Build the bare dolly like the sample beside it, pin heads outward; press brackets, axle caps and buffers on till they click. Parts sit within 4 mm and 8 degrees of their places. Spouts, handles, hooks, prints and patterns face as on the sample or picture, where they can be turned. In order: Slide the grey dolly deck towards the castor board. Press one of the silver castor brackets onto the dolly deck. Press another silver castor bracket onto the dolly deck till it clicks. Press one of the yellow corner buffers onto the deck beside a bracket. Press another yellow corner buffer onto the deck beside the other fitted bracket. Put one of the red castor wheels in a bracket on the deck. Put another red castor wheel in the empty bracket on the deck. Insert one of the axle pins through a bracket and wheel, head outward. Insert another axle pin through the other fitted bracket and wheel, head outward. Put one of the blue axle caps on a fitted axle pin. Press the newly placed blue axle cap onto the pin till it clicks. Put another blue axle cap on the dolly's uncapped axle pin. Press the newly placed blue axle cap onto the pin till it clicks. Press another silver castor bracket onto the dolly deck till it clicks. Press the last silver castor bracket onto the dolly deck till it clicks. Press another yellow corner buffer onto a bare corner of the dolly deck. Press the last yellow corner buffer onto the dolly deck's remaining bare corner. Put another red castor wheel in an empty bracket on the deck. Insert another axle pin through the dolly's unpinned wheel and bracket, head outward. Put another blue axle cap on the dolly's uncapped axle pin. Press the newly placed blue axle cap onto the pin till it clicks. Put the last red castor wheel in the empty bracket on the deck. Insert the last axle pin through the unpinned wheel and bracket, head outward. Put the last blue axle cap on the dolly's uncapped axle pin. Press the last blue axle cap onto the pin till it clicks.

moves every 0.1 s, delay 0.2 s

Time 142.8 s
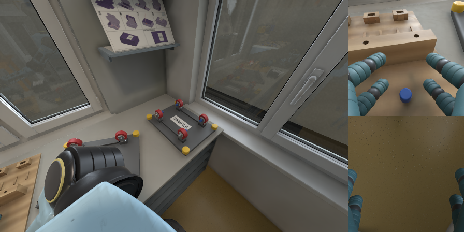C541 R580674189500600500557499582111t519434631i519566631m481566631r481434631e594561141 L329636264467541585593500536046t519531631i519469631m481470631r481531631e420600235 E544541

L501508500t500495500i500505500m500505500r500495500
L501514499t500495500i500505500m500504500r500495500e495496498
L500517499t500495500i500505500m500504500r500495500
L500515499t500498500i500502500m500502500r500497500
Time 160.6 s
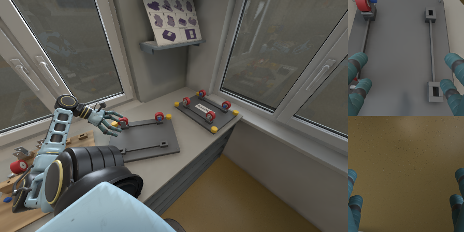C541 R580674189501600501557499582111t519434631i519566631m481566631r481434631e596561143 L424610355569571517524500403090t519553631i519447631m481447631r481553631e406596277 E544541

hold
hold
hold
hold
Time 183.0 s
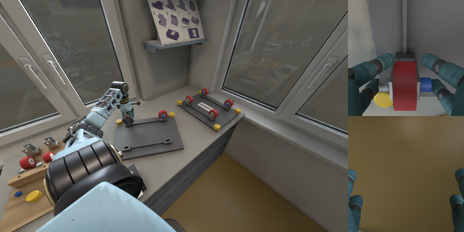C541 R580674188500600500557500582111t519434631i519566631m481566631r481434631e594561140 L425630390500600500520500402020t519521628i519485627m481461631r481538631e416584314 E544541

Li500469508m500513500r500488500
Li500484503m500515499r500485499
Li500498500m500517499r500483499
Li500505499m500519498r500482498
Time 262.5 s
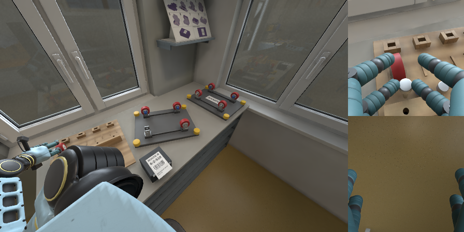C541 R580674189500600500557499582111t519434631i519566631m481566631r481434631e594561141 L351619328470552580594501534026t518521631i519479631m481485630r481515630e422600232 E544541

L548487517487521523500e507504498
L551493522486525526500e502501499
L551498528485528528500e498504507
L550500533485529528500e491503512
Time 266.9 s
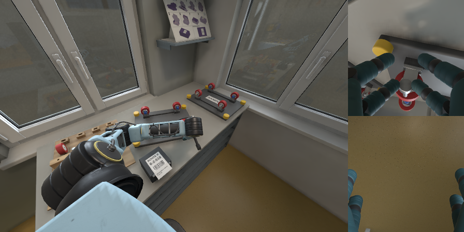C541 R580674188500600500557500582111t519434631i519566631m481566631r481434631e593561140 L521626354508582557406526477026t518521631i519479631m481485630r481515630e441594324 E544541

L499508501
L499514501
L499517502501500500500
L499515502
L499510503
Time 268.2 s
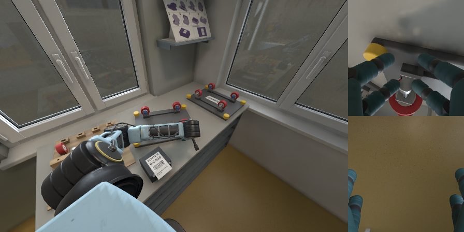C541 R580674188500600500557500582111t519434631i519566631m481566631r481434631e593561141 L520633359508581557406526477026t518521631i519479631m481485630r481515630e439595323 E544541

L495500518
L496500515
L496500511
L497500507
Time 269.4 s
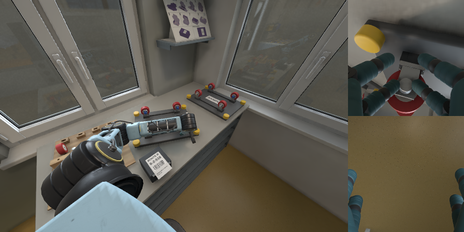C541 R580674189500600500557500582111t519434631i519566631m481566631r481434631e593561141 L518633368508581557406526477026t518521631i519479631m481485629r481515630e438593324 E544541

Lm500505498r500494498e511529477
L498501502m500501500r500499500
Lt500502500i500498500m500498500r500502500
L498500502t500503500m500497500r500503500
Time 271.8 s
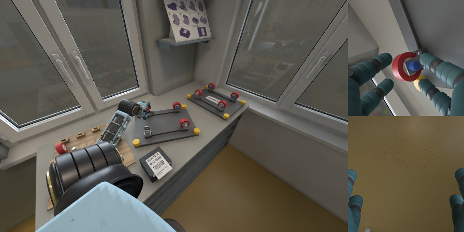C541 R580674188500600500557500582111t519434631i519566631m481566631r481434631e593561140 L449617393512566574478575437032t518524631i519476631m481476630r481524631e420609287 E544541

L428506465502490489500
L432506459502490489500
L436507453502490488500
L440507448502490487500
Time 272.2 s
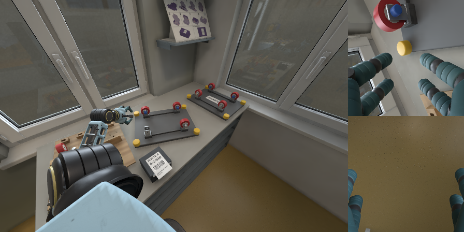C541 R580674188500600500557500582111t519434631i519566631m481566631r481434631e594561141 L423619383512562577497578438032t518524631i519476631m481476630r481524631e418611271 E544541

L445507442501490486500
L451508437501489485500
L458509433502488482500
L463510430502486479500
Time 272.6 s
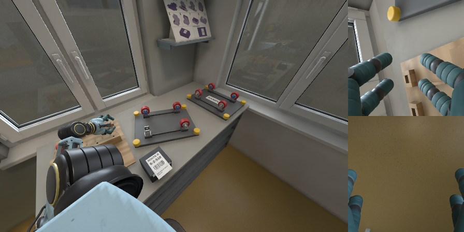C541 R580674189500600500557499582111t519434631i519566631m481566631r481434631e594561141 L402621365513558580517578440032t518524631i519476631m481476630r481524631e420610254 E544541

L468511429503485476500
L471513431503483472500
L472514435503482468500
L471516442503482464500
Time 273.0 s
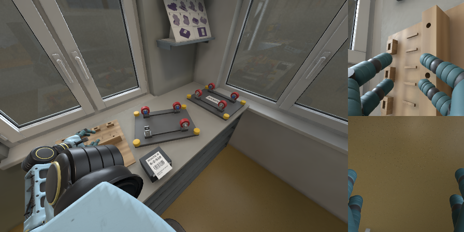C541 R580674189500600500557499582111t519434631i519566631m481566631r481434631e594561141 L389624341513552584547572448032t518524631i519476631m481476630r481524631e429609239 E544541

L467516450504482462500
L459517458504482461500
L453518465503484462500
L449518470503486464500
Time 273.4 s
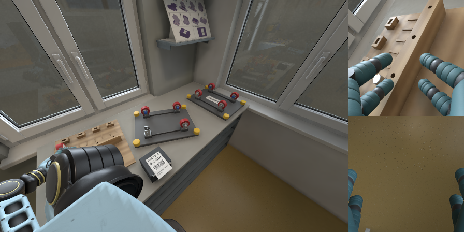C541 R580674189500600500557499582111t519434631i519566631m481566631r481434631e594561141 L375629319514541590586540468032t518524631i519476631m481476630r481524631e434607232 E544541

L453517477502489470500
L464514484501492479500
L477510492500495487500
hold
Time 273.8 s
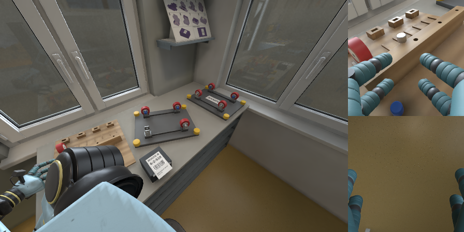C541 R580674189500600500557499582111t519434631i519566631m481566631r481434631e594561141 L359634310515532594598505482032t518524631i519476631m481476630r481524631e423605238 E544541

L497502499
L500501500
hold
hold
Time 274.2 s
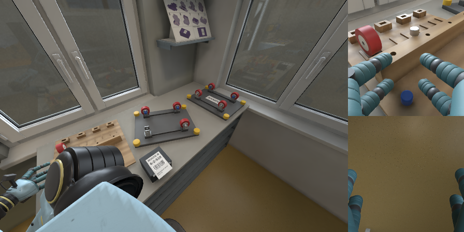C541 R580674189500600500557499582111t519434631i519566631m481566631r481434631e594561141 L356636308515531594599500484032t518524631i519476631m481476630r481524631e421604240 E544541

L501504500t500498500i500502500m500501500r500498500
L501509499t500494498i500509498m500508498r500491498
L501515499t500498499i500503499m500503499r500496499
L501518499t500493498i500510497m500510497r500490497
L501515499t500502501i500497501m500498501r500503501
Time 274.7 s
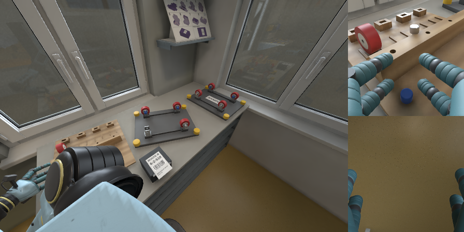C541 R580674189500600500557499582111t519434631i519566631m481566631r481434631e594561141 L356637308515531594599500484027t518521631i519479630m481478630r481522631e421604240 E544541

L500510500500500500500
Lm500495502
L500502501
hold
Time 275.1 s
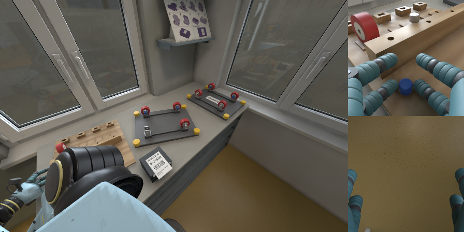C541 R580674189500600500557499582111t519434631i519566631m481566631r481434631e594561141 L356642308515531594599500484023t518520630i519481630m481481630r481519630e420605242 E544541

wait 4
L501500501
hold
hold
hold
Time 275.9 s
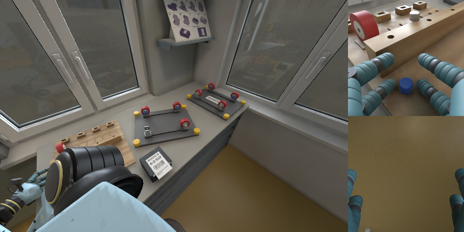C541 R580674189500600500557499582111t519434631i519566631m481566631r481434631e594561141 L356643308515531594599500484027t518522631i519478631m481479631r481522631e420605242 E544541

Lm500505501r500494501
Lm500511497r500489497
Lm500511497r500489497
Lm500511496r500489496
Lm500510496r500489496
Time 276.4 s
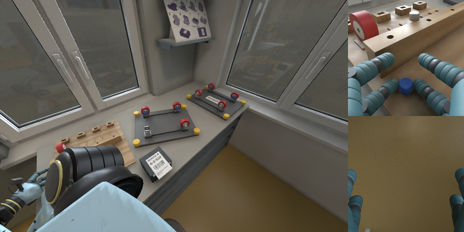C541 R580674189500600500557499582111t519434631i519566631m481566631r481434631e594561141 L357643308515531594599500484027t518522631i519478631m481484630r481516630e420605242 E544541

hold
Lm500510496r500490496
hold
hold
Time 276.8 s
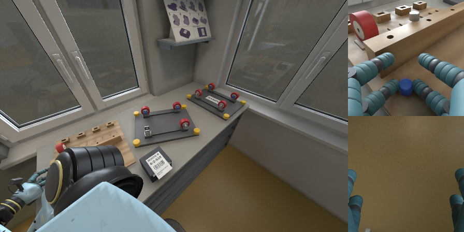C541 R580674189500600500557499582111t519434631i519566631m481566631r481434631e594561141 L357643308515531594599500484027t518522631i519478631m481485630r481515630e420605242 E544541

L501496501
L503491502
L511484506498501498500
L521479511495503496500
L536478520492505493500
L548479528490506491500
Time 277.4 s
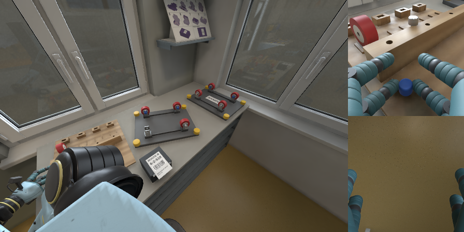C541 R580674189500600500557499582111t519434631i519566631m481566631r481434631e594561141 L358640309515531594599499484027t518522631i519478631m481485630r481515630e422605240 E544541

L558482534488507489500
L563484536487508488500
L565486538486508488500
L566487538485508488500
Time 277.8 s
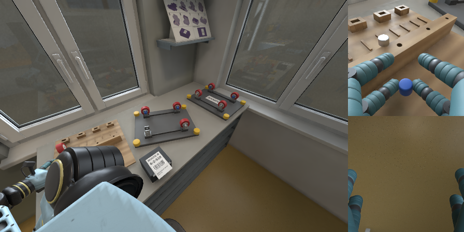C541 R580674189500600500557499582111t519434631i519566631m481566631r481434631e594561141 L373633317524540588597488479027t518522631i519478631m481485630r481515630e427605234 E544541

L565487538484507489500
L565487538484507489500
L565487538484507490500e483499516
L565487538484506490500
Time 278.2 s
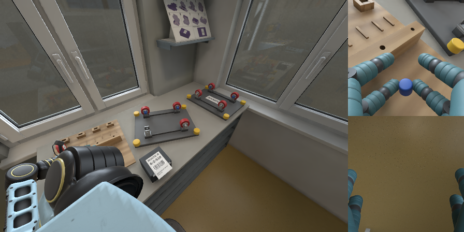C541 R580674189500600500557499582111t519434631i519566631m481566631r481434631e594561141 L396628330538551577592470475027t518522631i519478631m481485630r481515630e427603232 E544541

L564486538484506491500
L564487538483506491500
L565487538483506491500
L565487538482505491500
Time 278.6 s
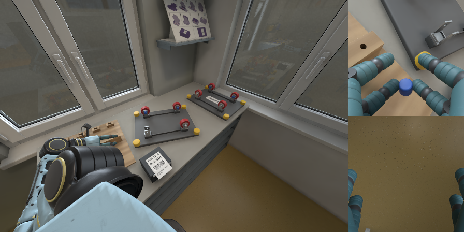C541 R580674189500600500557499582111t519434631i519566631m481566631r481434631e594561141 L422623345551561561585453476027t518522631i519478631m481485630r481515630e417603243 E544541

L565487539482505492500
L565488539482505493500
L565491538482505494500
L564494538482505495500
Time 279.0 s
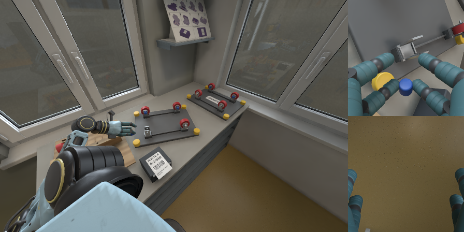C541 R580674189500600500557499582111t519434631i519566631m481566631r481434631e594561141 L445619358561567543578440483027t518522631i519478631m481485630r481515630e409602264 E544541

L564499538482504495500
L565502538481504495500
L565504538481504496500
L565505538481504496500
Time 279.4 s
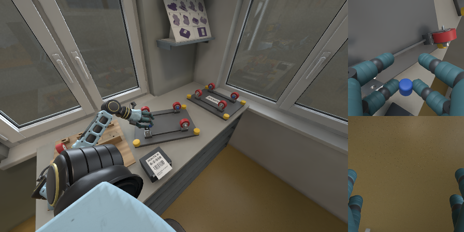C541 R580674188500600500557500582111t519434631i519566631m481566631r481434631e594561141 L466618369567569526573432491027t518522631i519478631m481485630r481515630e408600284 E544541

L561506538482504497500
L557507538483503498500
L551509536484502499500
L548512533486502499500
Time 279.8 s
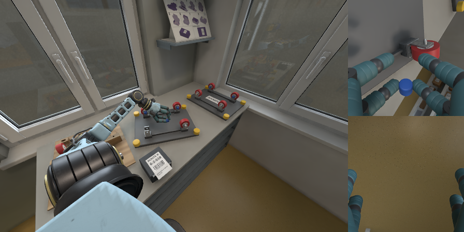C541 R580674188500600500557500582111t519434631i519566631m481566631r481434631e594561140 L490620382572570504569428504027t518522631i519478631m481485630r481515630e418592311 E544541

L540512525489502499500
L530511516493501500500
L516507508496500500500
L506503503499500500500
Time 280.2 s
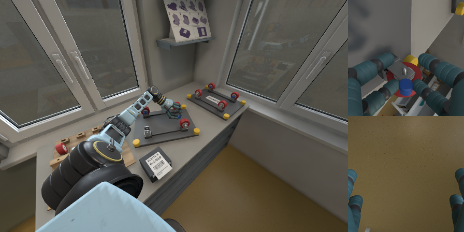C541 R580674188500600500557500582111t519434631i519566631m481566631r481434631e593561140 L507625393573568488569429515027t518522631i519478631m481485630r481515630e441588327 E544541

hold
hold
hold
hold
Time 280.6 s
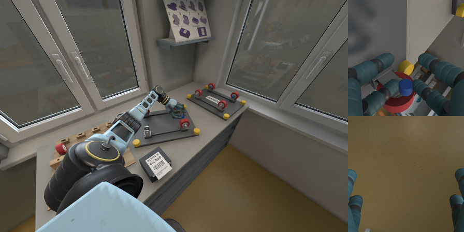C541 R580674188500600500557500582111t519434631i519566631m481566631r481434631e593561140 L511626395573567485569429517027t518522631i519478631m481485630r481515630e449587330 E544541

hold
L499498499
L499498498
hold
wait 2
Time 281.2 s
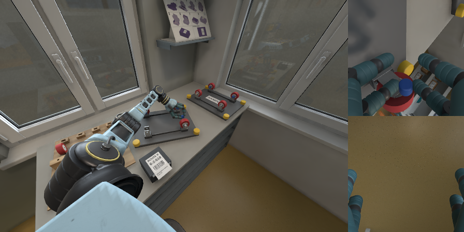C541 R580674188500600500557500582111t519434631i519566631m481566631r481434631e593561140 L511626395573567486569429517027t518522631i519478631m481485630r481515630e448587330 E544541

L499502499
L499506499501499501500
L499510499502498501500
L499513499503497501500
L499511498
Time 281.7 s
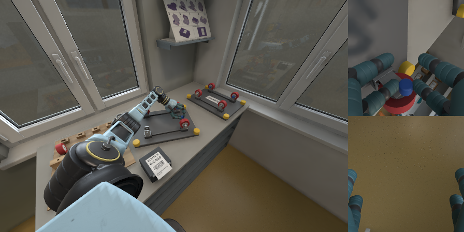C541 R580674188500600500557500582111t519434631i519566631m481566631r481434631e593561140 L511628395572568486569430517027t518522631i519478631m481485630r481515630e448587329 E544541

L499508497502498500500
L500504496
L501501495
L501500494
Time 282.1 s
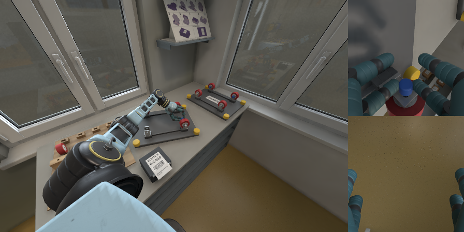C541 R580674188500600500557500582111t519434631i519566631m481566631r481434631e593561140 L511631394572568490569430517027t518522631i519478631m481485630r481515630e446590328 E544541

L501499494
L501499493
L501499493
L501499494
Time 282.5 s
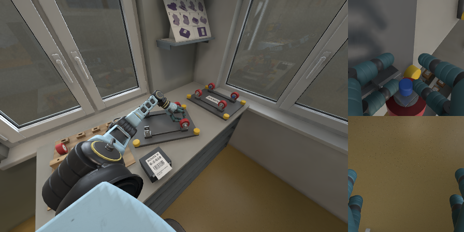C541 R580674188500600500557500582111t519434631i519566631m481566631r481434631e593561140 L511632393572568491569429517027t518522631i519478631m481485630r481515630e444591327 E544541

L500500496
hold
hold
Lm500507497r500492497
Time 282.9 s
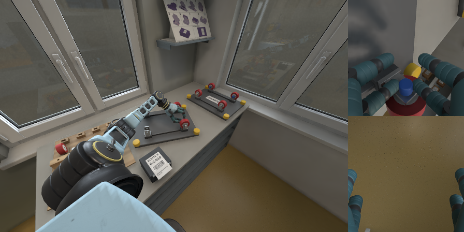C541 R580674188500600500557500582111t519434631i519566631m481566631r481434631e593561140 L512632391572568491569429517027t518522631i519478631m481485630r481515630e442592326 E544541

L500500499m500502499r500497499
Lt500501500i500499500m500499500r500501500
L500498499t500504500i500496500m500497500r500503500
L500494499t500506500i500494500m500495500r500505500
L500490499501501500500t500516500i500484500m500479500r500522500
L500483498505503501500t500525500i500474500m500469501r500531501
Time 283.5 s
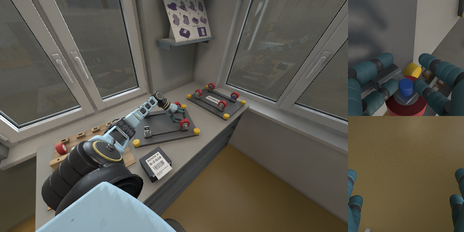C541 R580674188500600500557500582111t519434631i519566631m481566631r481434631e593561140 L512632391572568491569429517030t518523631i519477631m481483630r481517630e442592325 E544541

L501478497510507501500t500520500i500479500m500474501
L502477494518514503500
L504479492524520504500
L505481490529524505500
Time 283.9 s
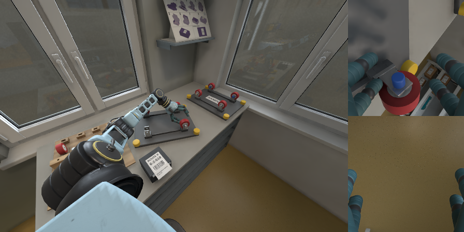C541 R580674188500600500557500582111t519434631i519566631m481566631r481434631e593561140 L512627391571570492570429511074t518546631i519456631m481457631r481543632e440591326 E544541

L506483489530526506500
L506487488531528507500m500499500
L506492488530529508500
L506498488530530508500
